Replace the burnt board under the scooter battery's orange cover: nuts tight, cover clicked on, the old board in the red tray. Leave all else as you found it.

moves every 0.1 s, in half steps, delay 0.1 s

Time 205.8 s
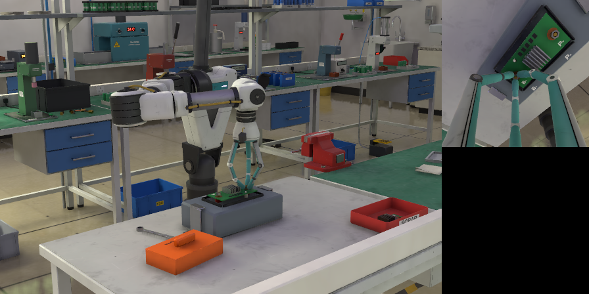C513 R515637709501600500431501572009t500490700i510505699m490505699e433569677

R500498504502650501500e494498501
R500498504502650501500
R500498504500650500500
R501498506500650500500e494496501
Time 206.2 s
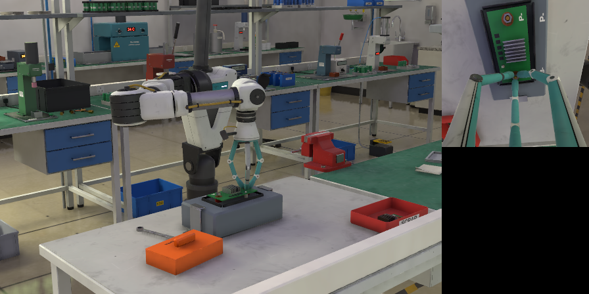C513 R515637709500600500515500599009t500490700i510505699m490505699e433568677

R501498506500642500500
R502498504500604500500
R502498504500562500500
hold
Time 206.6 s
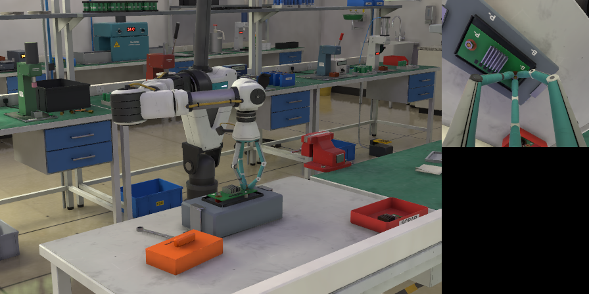C513 R515637709500600499572500569009t500490700i509506699m490505699e433568677

hold
hold
Rm507496498
Rt500505498i494498498m505497498
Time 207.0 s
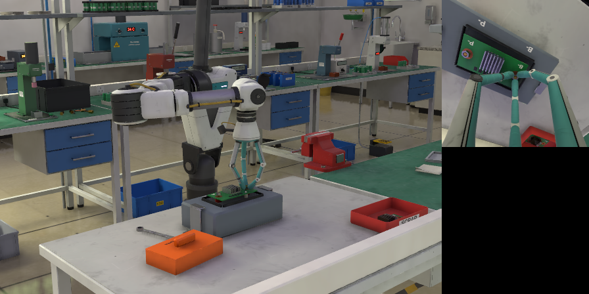C513 R515637709500600499580501560009t500490700i510506699m490505700e433568677

R501498503501498498500t500502499i498499499m502499499
R501498503501490498500t500499500i501500500m499500500
R501498503500454500500t500499500i501501500m499501500
R501498503500410500500t500498500i502501500m498501500
R501500503500376500500t500498500i502502500m498501500e492504502
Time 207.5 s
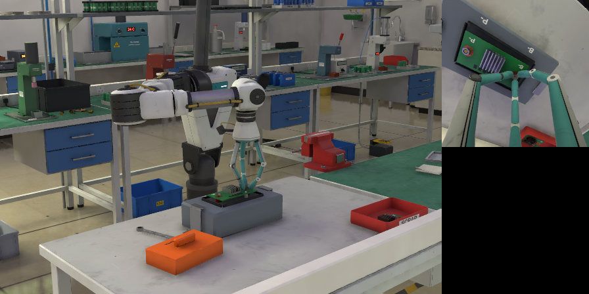C513 R515637709500600500567500574013t500488700i511506699m488506700e433568677

R501498503500358500500t500494500i504502500m496502500
R501498503498352499500m498502500
R501498503498350499500t500495500e493500503
R501498503498350499500
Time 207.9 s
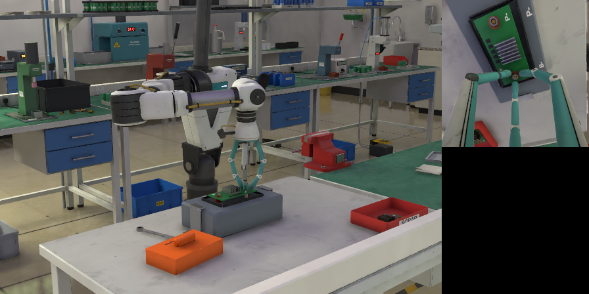C513 R515637709500600500506500600021t500482700i514508699m485508700e433568677

R501498503500350500500
R501498503499350502500t500501500
R501498503499350502500t500502500e497504501
R501498503498350499500i499499499m503499499
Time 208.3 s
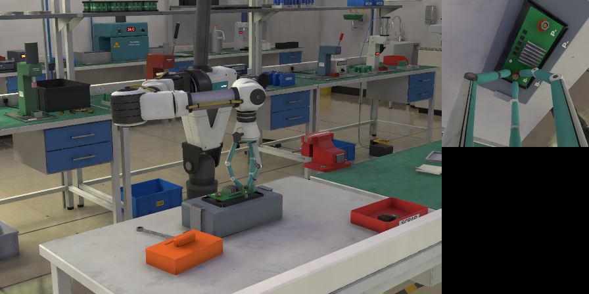C513 R515637709500600500432500573023t500481700i515508699m484508700e433569677

R498498503500350500500i500500501m501500500
R498500503500350500500i500500501
R498500503500350500500e492504502
R501498503498350499500i501500500
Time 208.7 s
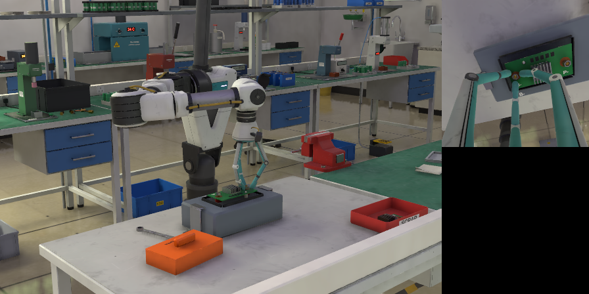C513 R515637709500600500400500491020t500483700i513509699m486508700e433570677

R501498503498350499500
R501498503500350500500i502500500e490502501
R501498503500350500500
R501498503500350500500m499501500
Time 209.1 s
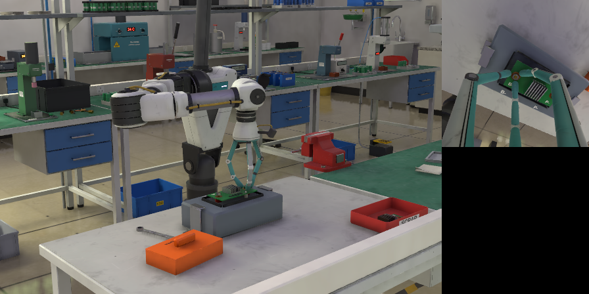C513 R515637709500600500430500428021t500483700i515508699m486508699e433570677

R501498503500350500500m499501500
R501498503498350499500e492502502
R501498503500350500500
R501498503500350500500
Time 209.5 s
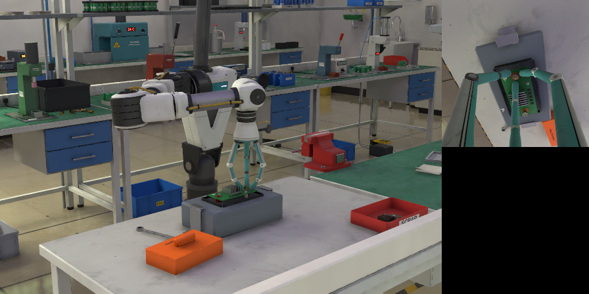C513 R515637709500600500504500400022t500483700i515508699m485508699e433570677

R501498503500350500500e496502502
R501498503500350500500
R500498504498358499500t500503500i497499500m502499500
R500500504498396499500t500505500i496498500m504498500
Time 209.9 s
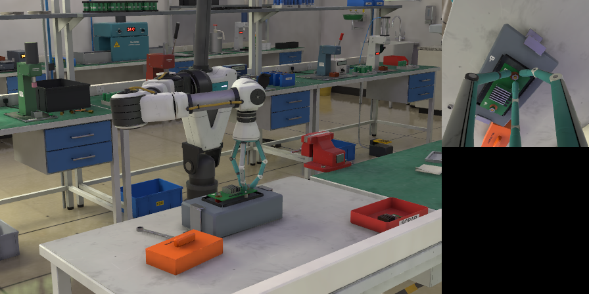C513 R515637709500600500581500441021t500483700i515508699m485508699e433570677

Rt500505500i496498500
Rt500505500i496497500m504498500
R500498500499500502500t500505500i500500499m504498500
R500500500500544500500t500501499i498499499m501499499
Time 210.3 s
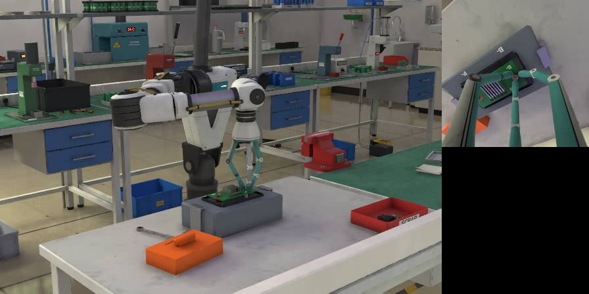C513 R515637709501600500593500464013t500489700i512507700m489507700e433571677

R502500501500590500500t500505498i492495497m506496497e496494502
R501500503500626500500m506495497
R501498503500642500500i494497498m504496498
R501498503500648500500t500504499i496498499m503497499
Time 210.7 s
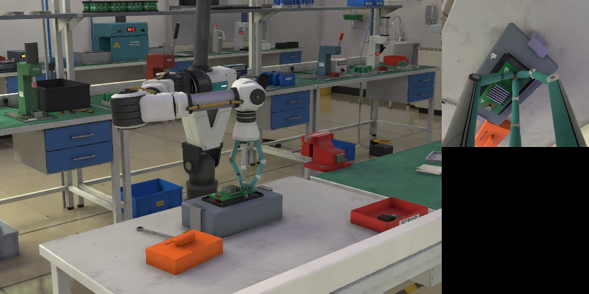C513 R515637709500600500568500427010t500489699i510506699m490506699e433570677

R501498503500650500500m504496499e490498501
R501498503500650500500t500505498i495497498m505496498
R501498503500650500500i494497498
R501498503500650500500m504495498
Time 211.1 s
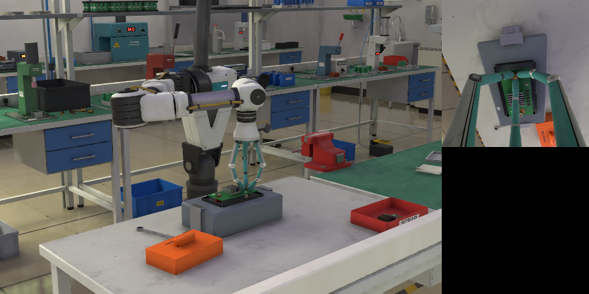C513 R515637709500600500495500400010t500489699i510506699m490506699e433570677

R501498503500650500500e492498502
R500498504500650500500
R500498504500650500500
R500498504500650500500
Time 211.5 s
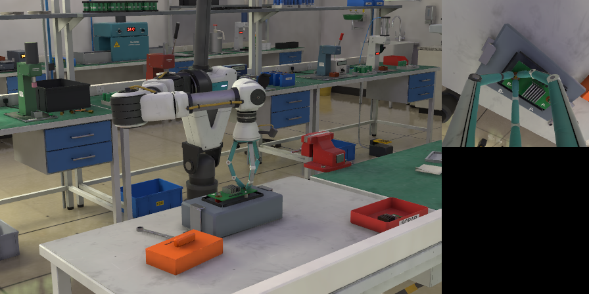C513 R515637709500600500424500435010t500489699i510506699m490506699e433570677

R500498504500650500500e492496502
R500498504500650500500
R500498504500650500500
R500498504500650500500
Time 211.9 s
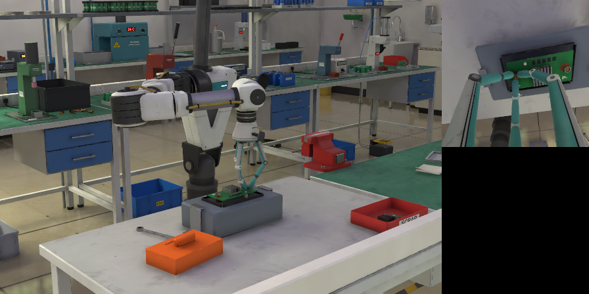C513 R515637709500600500401500510010t500489699i510505699m490506699e433569677

R501498503500650500500e490500501
R501498503500650500500
R501498503500650500500
R501498503500650500500t500504499i494499498m502495499e492494502
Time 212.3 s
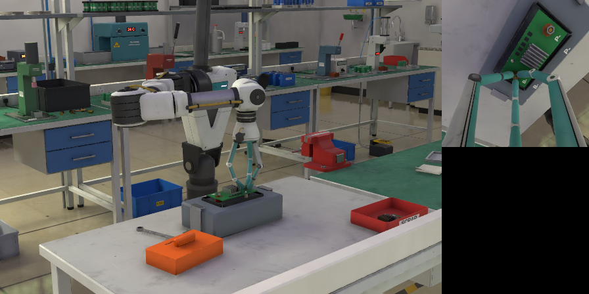C513 R515637709500600500447500585010t500489699i510505699m490506699e433569677

R501498503500650500500t500505499i493498498m503494499
R500498504500650500500t500504499i495499498m502495499
R501498503500650500500m502497499
R501498503500650500500t500504499
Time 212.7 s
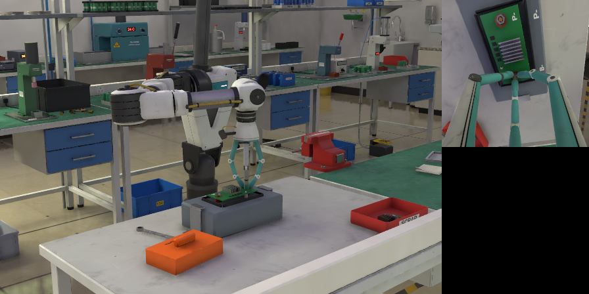C513 R515637709500600500515500599010t500489699i509506699m490505699e433568677

R501498503500642500500i496498499e490496501
R501498503500604500500
R501498503500560500500
hold
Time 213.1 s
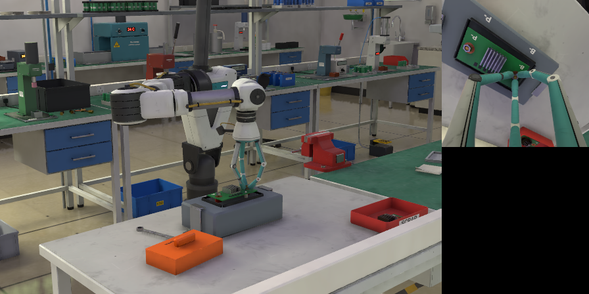C513 R515637709500600500577500564010t500489699i510506699m489505699e433567677

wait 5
R501500503i496497498
hold
hold
Rt500502499i498499499m501498499
R501500503500494500500t500501500i500501500m500500501
R501500503500456500500t500499500i501501500m499501500
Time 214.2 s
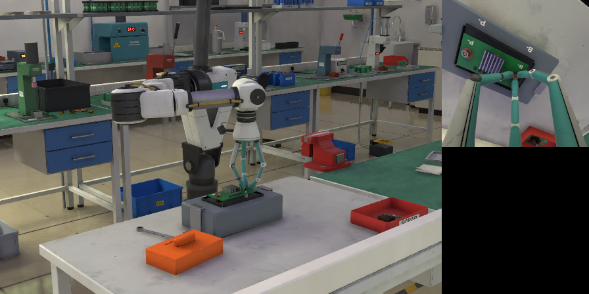C513 R515637709500600500579500561011t500489699i510506699m489505699e433567677

R501500503500412500500t500498500i501501500m498501500
R501500503500374500500t500497500i502501500m497502500
R501500503500358500500t500496500i503501500m497502500e492504502
R500500504500352500500t500496500m497502500
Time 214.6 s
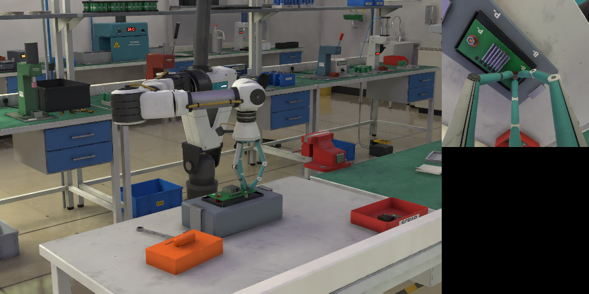C513 R515637709500600500545500589015t500486699i512507699m487506699e433568677

R501500503500350500500i502501500m497502500
R500500504500350500500
R501500503498350499500t500499501m500501501e492504502
R501500503498350499500m501501500
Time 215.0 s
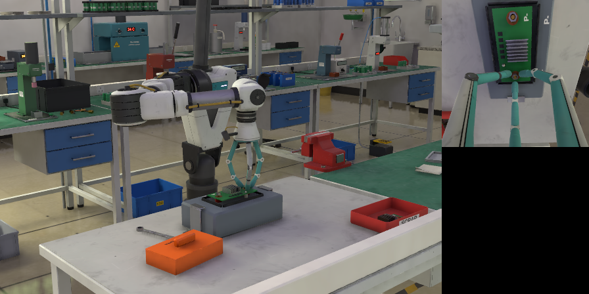C513 R515637709500600500467500594021t500484699i513508699m484508699e433569677

R501500503498350499500t500503499i495497499m507497498
R501500503500350500500t500504498i494496498
R498500503499350502500t500504499e494502501
R496498502499350502500t500497501i503501501m504504500
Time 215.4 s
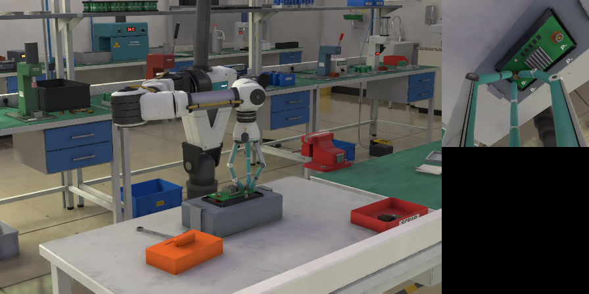C513 R516637709501600500409501541018t500487698i512508698m481503699e433569677

R496498502499350502500i504501502m504505501
R496498502499350502500i505501502m506512501
R497500501500350500500e492504502
R497500501500350500500i504500501m503508500
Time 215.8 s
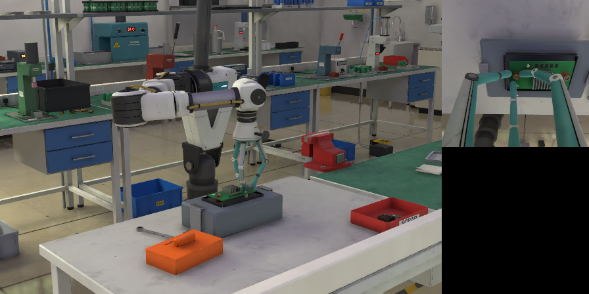C513 R515637709500600500404500472020t500484699i513509699m483502699e433570677

R500500500500350500500
R501500503500350500500
R501500503500348500500e496500502
R501500503500348500500i503499501m499501500
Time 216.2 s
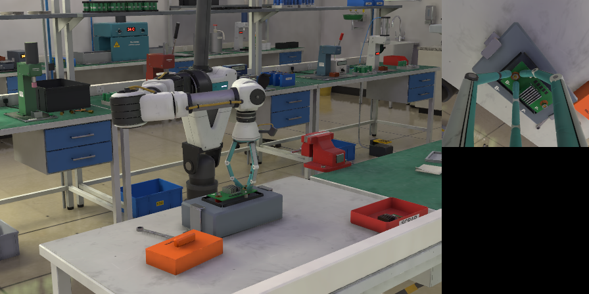C513 R515637709500600500463500407021t500484699i515509699m487509699e433570677

R501500503500350500500i503499501
R501500503500350500500m499500500
R501500503500350500500i503499501m499499500
R500500504500350500500e496502502
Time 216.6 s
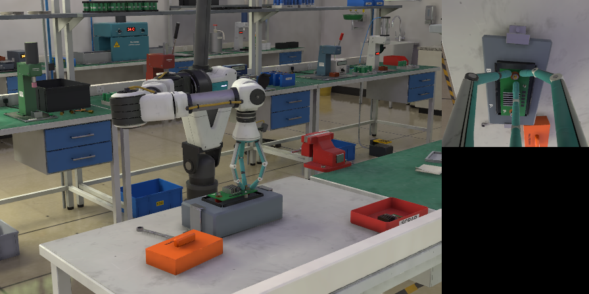C513 R515637709500600500543500410022t500484699i515509699m486510699e433570677

R500500504500358500500t500501501i499498501m501498501
R500500504500396500500t500504500i496497500m503498500
R500500504499440502500t500504500i495498500m504498500
Rt500505500i495497500m505498500
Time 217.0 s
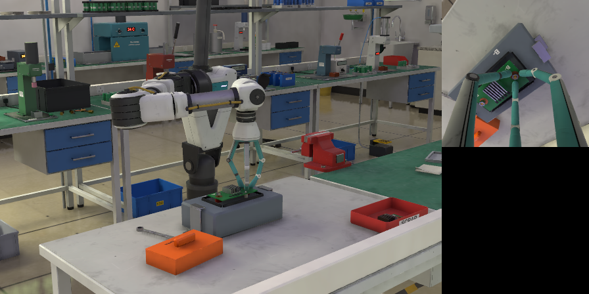C513 R515637709501600500589500454018t500485700i513508700m486507700e433570677

R501500503499500502500t500504500i496497500m504498500
R501500503500542500500t500499500i496497500m504498500
R501502503500588500500t500503499i497498499m503498499
R501502503500626500500t500507498i493497497m507496497e490498501
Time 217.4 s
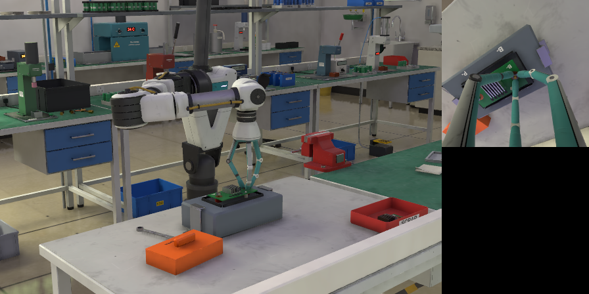C513 R515637709500600500589500455011t500487700i510505700m490506700e433571677

R498502503500644500500m506495497
R501500503500650500500t500506498i492499497m505494497
R501500503500652500500
R501500503500652500500m505494498e492498502
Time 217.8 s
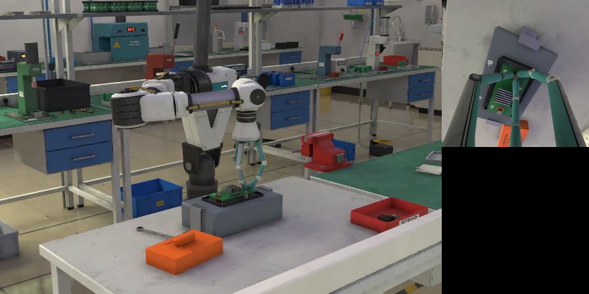C513 R515637709500600500536500407010t500489699i510505699m491507699e433570677

R499500502500652500500i493497498
R498500503500652500500
R498500503500654500500
R500500504500652500500e490500501
